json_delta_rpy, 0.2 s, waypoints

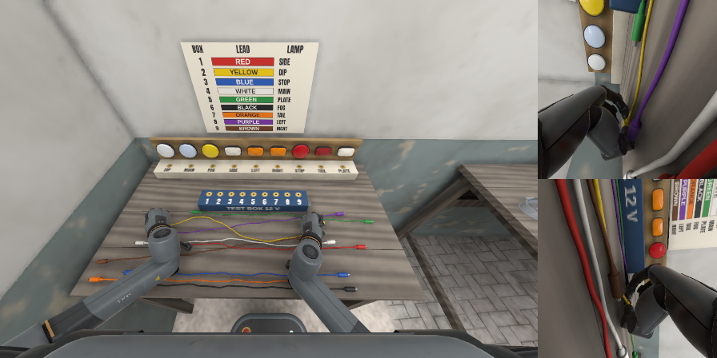R 443 -188 6, 32 -66 -67, 94 26 20, 0, tips 16 35 107, 25 59 109, 6 44 68, -13 40 60. L 445 436 5, 7 74 -67, -97 -10 -20, 1, tips 16 -34 106, 25 -58 107, 6 -44 72, -13 -40 64. Base. Head 0 49. Camera 128 0 631, 66 0 -75, 0 -100 0

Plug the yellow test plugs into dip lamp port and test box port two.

{"right": {"position": {"x": -1.2, "y": -1.1, "z": -3.7}, "rotation": {"roll": -0.2, "pitch": 0.4, "yaw": 0.0}, "thumb": {"thumb_x": 4.0, "thumb_y": 13.8, "thumb_z": -7.3}, "index": {"index_x": -1.0, "index_y": -14.7, "index_z": -8.3}, "middle": {"middle_x": 0.0, "middle_y": 0.0, "middle_z": -2.2}, "ring": {"ring_x": 0.0, "ring_y": 1.0, "ring_z": -2.0}}, "left": {"position": {"x": -1.3, "y": 0.0, "z": -2.9}, "rotation": {"roll": 0.0, "pitch": 0.3, "yaw": 0.0}, "grip": 0.00, "thumb": {"thumb_x": 3.8, "thumb_y": -13.6, "thumb_z": -5.7}, "index": {"index_x": -1.0, "index_y": 13.0, "index_z": -6.0}, "middle": {"middle_x": 0.0, "middle_y": 0.0, "middle_z": -2.3}, "ring": {"ring_x": 0.0, "ring_y": 0.0, "ring_z": -3.0}}, "head": {"pan": 0.1, "tilt": 0.0}}
